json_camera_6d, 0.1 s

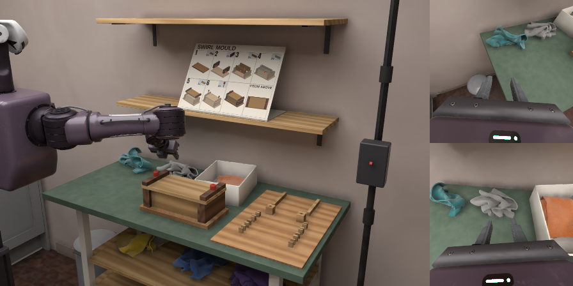R -184 54 1720, 21 42 88, 96 8 -27, 40. L -673 -14 1844, 59 55 59, 56 25 -79, 41. Base. Camera 1588, 0 -95 -30
{"right": {"position": [-0.184, 0.054, 1.720], "rotation": [0.189, -0.903, 0.385, 0.958, 0.085, -0.272], "gripper": 0.040}, "left": {"position": [-0.673, -0.014, 1.844], "rotation": [0.585, -0.795, 0.160, 0.555, 0.249, -0.794], "gripper": 0.041}, "base": [0.000, 0.000, 0.000]}

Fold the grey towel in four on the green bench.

{"right": {"position": [-0.178, 0.061, 1.728], "rotation": [0.218, -0.882, 0.417, 0.951, 0.095, -0.296], "gripper": 0.040}, "left": {"position": [-0.673, -0.014, 1.844], "rotation": [0.586, -0.795, 0.160, 0.555, 0.249, -0.794], "gripper": 0.041}, "base": [0.000, 0.000, 0.000]}
